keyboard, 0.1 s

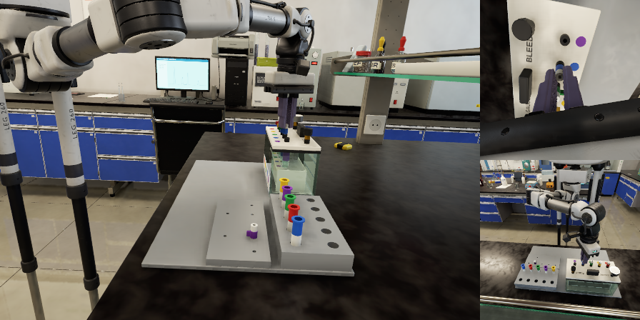R 119 125 726, 0 100 1, -93 0 -37, 10. Base. Camera 302, 1 30 95, 100 -4 0

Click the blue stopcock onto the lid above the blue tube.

> d1 f2 w1 x10
